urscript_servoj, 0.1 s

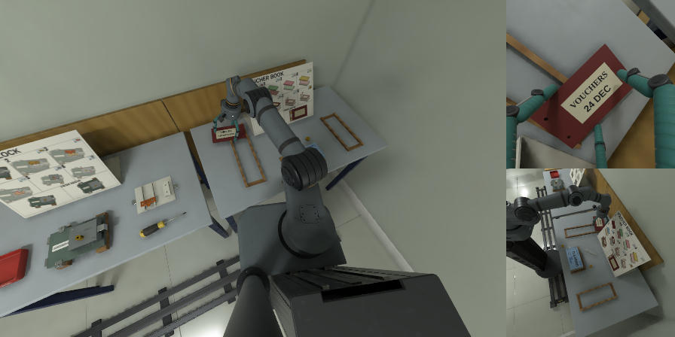R joints 5 -25 80 39 -3 72 -12, 680 229 24, -5 24 -97, -6 97 25, 128. Torso joints 773. Base. Camera 0 161 808, 47 -6 -88, -13 -99 0
servoj([0.0897, -0.4302, 1.3876, 0.6762, -0.0580, 1.2513, -0.2158])
rq_move(0)
set_torso([0.773])
set_base([0.000, 0.000, 0.0000])

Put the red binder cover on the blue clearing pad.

servoj([0.2322, -0.5511, 1.3724, 0.7954, 0.1666, 1.0889, -0.3330])
set_base([0.000, 0.000, 0.0002])
